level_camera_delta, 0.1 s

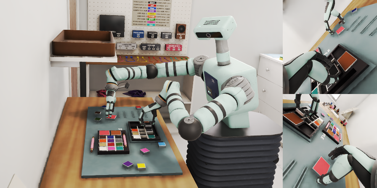R -127 579 1442, 0 100 0, -13 0 -99, 63, tips 13 2 105, 18 77 105, 3 77 105. L 61 578 1324, 0 100 0, 99 0 13, 27, tips 13 -19 105, 18 -58 105, 3 -59 106. Base. Camera 626, 2 31 95, 100 -5 0

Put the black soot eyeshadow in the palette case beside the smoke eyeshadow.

R500511500500500500490t500505500i500494500m500495500 L501504500501500498485t500494499i500502500m500502499
